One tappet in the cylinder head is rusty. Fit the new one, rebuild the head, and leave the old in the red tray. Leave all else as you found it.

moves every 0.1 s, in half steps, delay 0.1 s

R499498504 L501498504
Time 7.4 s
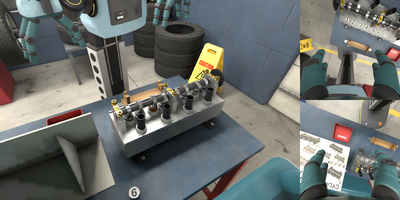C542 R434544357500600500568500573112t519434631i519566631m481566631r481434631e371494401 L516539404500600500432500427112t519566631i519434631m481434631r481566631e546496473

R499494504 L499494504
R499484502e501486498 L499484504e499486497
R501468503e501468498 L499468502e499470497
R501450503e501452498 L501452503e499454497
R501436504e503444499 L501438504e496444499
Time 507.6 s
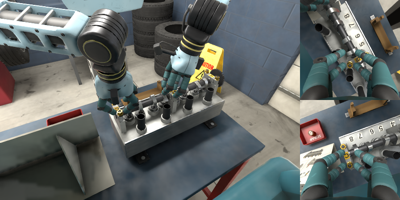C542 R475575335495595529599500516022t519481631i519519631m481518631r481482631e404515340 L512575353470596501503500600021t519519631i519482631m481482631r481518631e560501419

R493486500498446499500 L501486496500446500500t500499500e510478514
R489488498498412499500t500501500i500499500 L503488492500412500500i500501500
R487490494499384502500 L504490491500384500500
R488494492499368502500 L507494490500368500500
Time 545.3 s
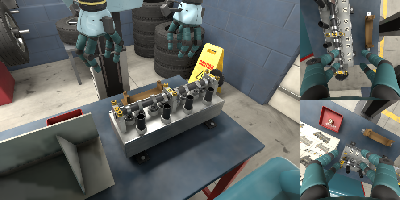C542 R463551358496600503556500583050t519467631i519533631m481533631r481467631e391508340 L522554382490599494458501591049t519533631i519467631m481467631r481533631e571480445

R485486526 L527468588513464485500
R493496510 L517478557
L509488530506488494500
hold
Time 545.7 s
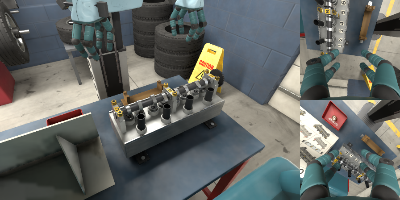C542 R459548364500600499537501593050t519467631i519533631m481533631r481467631e388506340 L527548397499600498440501580049t519533631i519467631m481467631r481533631e573479458

hold
hold
hold
hold
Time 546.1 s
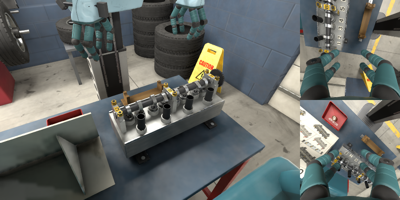C542 R459548364500600500537500593050t519467631i519533631m481533631r481467631e388506340 L528548398500600500438500579049t519533631i519467631m481467631r481533631e573479459

hold
L499500502
hold
hold
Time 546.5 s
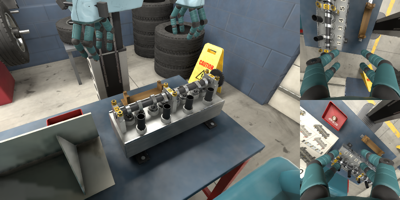C542 R459548364500600500537500593050t519467631i519533631m481533631r481467631e388506340 L528548398500600500438500579049t519533631i519467631m481467631r481533631e573479459

hold
hold
hold
hold
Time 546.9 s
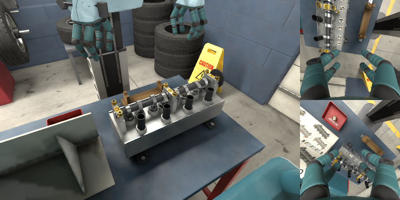C542 R459548364500600500537500593050t519467631i519533631m481533631r481467631e388506340 L528548398500600500438500579049t519533631i519467631m481467631r481533631e573479459

done
